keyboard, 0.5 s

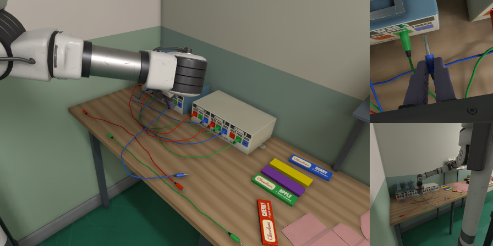R -23 569 921, 25 93 26, 71 0 -71, 10. Base. Camera 631, 4 58 82, 100 -6 0

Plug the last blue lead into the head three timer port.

> d3 f5 w3 x10
